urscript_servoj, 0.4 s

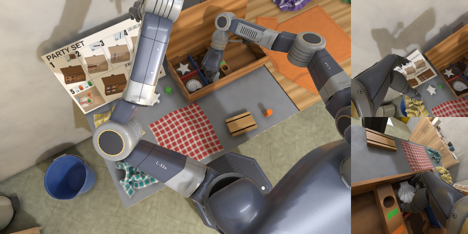R joints 13 74 -85 37 112 -92 -109, 536 -75 54, 0 0 -100, -66 75 0, 43, tips 15 6 125, 15 86 126, 6 43 70, -10 41 62, -22 39 56. L joints 29 104 -56 73 67 -99 39, 590 152 418, 0 0 -100, -100 0 0, 96, tips 15 12 123, 21 -106 124, 4 -106 125, -13 -107 122, -28 -104 102. Torso joints 553. Base. Camera 162 301 946, 29 -14 -95, -47 -88 -1
servoj([0.2201, 1.2963, -1.4916, 0.6422, 1.9553, -1.5986, -1.9093]) # right
rq_move(140) # right
set_thumb([0.015, 0.006, 0.125]) # right
set_index([0.015, 0.086, 0.126]) # right
set_middle([0.006, 0.043, 0.070]) # right
set_ring([-0.010, 0.041, 0.062]) # right
set_little([-0.022, 0.039, 0.056]) # right
servoj([0.5022, 1.8090, -0.9842, 1.2736, 1.1691, -1.7218, 0.6791]) # left
rq_move(0) # left
set_thumb([0.015, 0.012, 0.123]) # left
set_index([0.021, -0.106, 0.124]) # left
set_middle([0.004, -0.106, 0.125]) # left
set_ring([-0.013, -0.107, 0.122]) # left
set_little([-0.028, -0.104, 0.102]) # left
set_torso([0.553])
set_base([0.000, 0.000, 0.0000])

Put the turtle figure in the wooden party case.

servoj([0.2402, 1.3450, -1.5007, 0.6880, 1.9910, -1.6205, -1.8673]) # right
rq_move(139) # right
set_index([0.015, 0.087, 0.126]) # right
set_middle([0.006, 0.043, 0.074]) # right
set_ring([-0.010, 0.041, 0.065]) # right
set_little([-0.022, 0.039, 0.059]) # right
servoj([0.5035, 1.8063, -0.9852, 1.2773, 1.1683, -1.7206, 0.6809]) # left
set_torso([0.554])
set_base([0.000, 0.000, -0.0001])
